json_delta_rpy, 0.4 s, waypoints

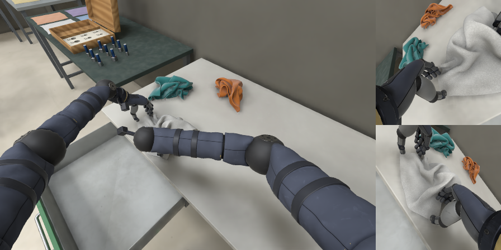R 536 94 826, 0 0 -100, 94 -33 0, 46, tips 15 16 124, 21 78 125, 4 78 125, -12 78 121, -27 80 109. L 713 207 827, 0 0 -100, -63 78 0, 46, tips 15 -16 124, 21 -78 125, 4 -77 125, -13 -78 122, -27 -80 109. Base. Head 0 48. Camera 130 0 1417, 67 0 -74, 0 -100 0

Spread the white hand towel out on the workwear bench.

{"right": {"position": {"x": -0.6, "y": 0.3, "z": -8.6}, "rotation": {"roll": 0.1, "pitch": -0.1, "yaw": 0.0}, "grip": 0.49, "thumb": {"thumb_x": 0.1, "thumb_y": -0.3, "thumb_z": 0.0}, "index": {"index_x": 0.0, "index_y": 0.2, "index_z": 0.0}, "middle": {"middle_x": 0.0, "middle_y": 0.1, "middle_z": 0.0}, "ring": {"ring_x": 0.0, "ring_y": 0.2, "ring_z": 0.0}, "little": {"little_x": 0.1, "little_y": 0.2, "little_z": 0.0}}, "left": {"position": {"x": 0.1, "y": 0.2, "z": -10.1}, "rotation": {"roll": 0.1, "pitch": -0.1, "yaw": 0.0}, "thumb": {"thumb_x": 0.1, "thumb_y": 0.2, "thumb_z": 0.0}, "index": {"index_x": 0.0, "index_y": -0.1, "index_z": 0.0}, "middle": {"middle_x": 0.0, "middle_y": -0.1, "middle_z": 0.0}, "ring": {"ring_x": 0.0, "ring_y": -0.2, "ring_z": 0.0}, "little": {"little_x": -0.1, "little_y": -0.2, "little_z": 0.0}}}
